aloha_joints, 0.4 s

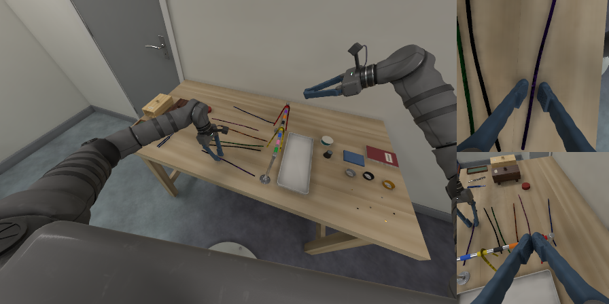R joints 67 45 -48 79 -102 82 -72, 689 -205 287, 35 72 -60, 93 -36 12, 0. L joints 55 37 -65 91 -131 100 -91, 523 134 17, -10 -32 -94, -95 30 0, 16. Camera 93 12 619, 61 10 -79, 17 -99 0
[0.965, 0.647, -1.134, 1.591, -2.281, 1.740, -1.595, 0.13, 1.174, 0.786, -0.831, 1.377, -1.782, 1.433, -1.258, 0.00]

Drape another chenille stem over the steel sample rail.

[0.960, 0.645, -1.135, 1.586, -2.283, 1.733, -1.597, 0.00, 1.174, 0.786, -0.831, 1.376, -1.782, 1.433, -1.258, 0.00]
